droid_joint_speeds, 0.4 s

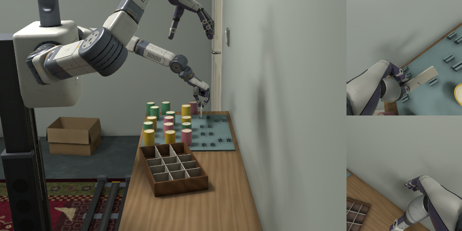R joints 112 52 -67 102 -97 103 -132, 519 -247 549, 0 0 -100, 100 0 0, 96, tips 15 -12 123, 21 106 124, 4 106 125, -13 107 122, -28 104 102. L joints 74 62 -96 81 69 -34 26, 630 407 102, -1 0 -100, -100 9 1, 0, tips 15 -41 124, 24 -54 125, 6 -54 126, -10 -41 57, -21 -40 52. Torso joints 784. Base. Camera 393 -1598 786, 5 94 -34, 100 -6 -2

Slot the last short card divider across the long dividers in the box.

[0.00, 0.00, 0.00, 0.00, 0.00, 0.00, 0.00, 0.00, 0.000, 0.000, 0.000, 0.000, 0.000, 0.000, 0.000, 0.000, 0.000, 0.000, 0.000, 0.000, 0.000, 0.000, 0.000, 0.23, 0.12, -0.08, 0.42, 0.06, -0.11, -0.10, 1.00, 0.000, 0.000, 0.000, 0.000, 0.000, 0.000, 0.000, 0.000, 0.000, -0.001, -0.003, -0.002, -0.001, -0.002, -0.002, -0.001, 0.000, 0.000, 0.000]
